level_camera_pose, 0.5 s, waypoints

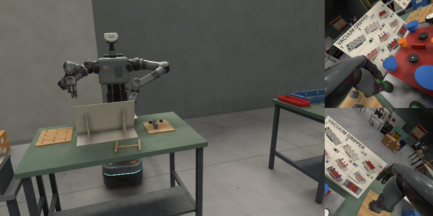R -651 390 1693, 1 100 0, 30 -1 -96, 61, tips 17 8 124, 27 85 125, 6 85 125, -13 40 67. L -266 563 1850, 0 100 -1, 21 1 98, 6, tips 17 -34 124, 24 -56 124, 6 -57 125, -14 -43 56. Base. Camera 692, -1 29 96, 100 4 0
R337598673501600500530499404061t500500500i500500500m500500500r500500500 L434641713500600499521501598006t500500500i500500500m500500500r500500500 B500500500

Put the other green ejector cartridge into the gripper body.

R337598673501600499530499405060t500499500i500501500r500500499 L434644712500600498521502598000t501489497i500504499m500508497r500501500
